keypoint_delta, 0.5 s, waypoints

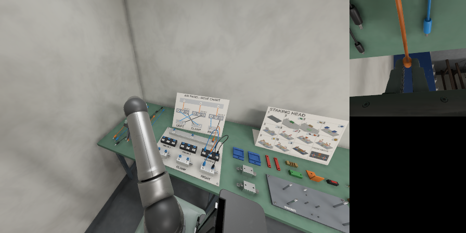R -333 654 563, -26 78 -57, 91 0 -41, 11. Base. Head -67 39. Camera 730, 0 63 78, 100 0 0

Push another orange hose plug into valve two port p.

R562419469560551606540551614
